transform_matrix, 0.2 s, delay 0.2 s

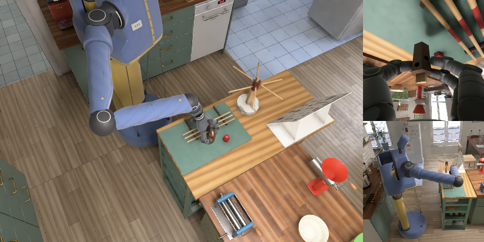R 816 -192 1000, 51 12 -85, -22 98 0, 33, tips 0 -33 159, 15 22 160, -15 22 160. Base. Camera 1076 -909 2419, -28 42 -86, 80 60 3
matrix: -0.828 -0.221 0.515 0.816 -0.188 0.975 0.117 -0.192 -0.528 0.001 -0.849 1.000; gripper: 0.033; thumb: 0.000 -0.033 0.159; index: 0.015 0.022 0.160; middle: -0.015 0.022 0.160
base: 0.000 0.000 0.000

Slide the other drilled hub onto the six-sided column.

matrix: -0.829 -0.217 0.515 0.820 -0.183 0.976 0.116 -0.150 -0.528 0.002 -0.849 1.030; gripper: 0.018; thumb: 0.000 -0.024 0.156; index: 0.015 0.014 0.157; middle: -0.015 0.014 0.157
